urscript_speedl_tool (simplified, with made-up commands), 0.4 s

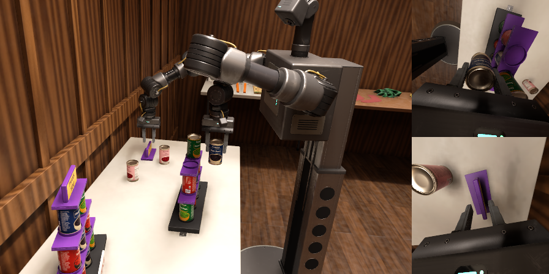R -253 664 1580, 1 100 0, -100 1 1, 36. L 65 493 1123, 0 100 0, -100 0 9, 52. Base. Camera 750, 2 37 93, 100 -6 0

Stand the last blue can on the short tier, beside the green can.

right: speedl(in_tool([0.001, 0.000, 0.000, 0.00, 0.00, 0.00]), a=5)
right: rq_move(173)
left: speedl(in_tool([0.066, 0.161, -0.087, 0.00, 0.00, 0.00]), a=5)
left: rq_move(159)
set_base([0.000, 0.000, 0.000])
